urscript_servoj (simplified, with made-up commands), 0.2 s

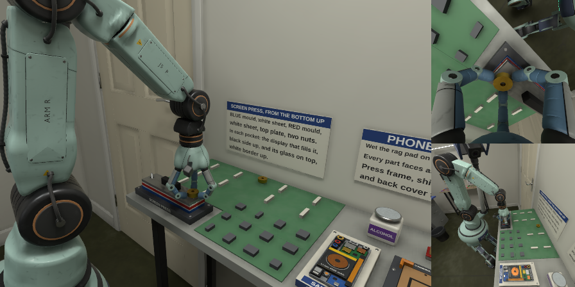R joints -25 -10 133 -7 45 -104, 265 121 42, 0 0 -100, -69 72 0, 34, tips 0 -25 133, 22 13 132, -22 12 132. Torso joints 106. Base. Camera 147 -530 422, 25 91 -33, 96 -27 0
servoj([-0.4384, -0.1738, 2.3274, -0.1278, 0.7888, -1.8191])
rq_move(194)
set_thumb([0.000, -0.025, 0.133])
set_index([0.022, 0.013, 0.132])
set_middle([-0.022, 0.012, 0.132])
set_torso([0.106])
set_base([0.000, 0.000, 0.0000])

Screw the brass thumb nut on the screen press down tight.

servoj([-0.4391, -0.1720, 2.3252, -0.1285, 0.7931, -2.3361])
rq_move(198)
set_thumb([0.000, -0.022, 0.133])
set_index([0.020, 0.012, 0.132])
set_middle([-0.020, 0.011, 0.132])
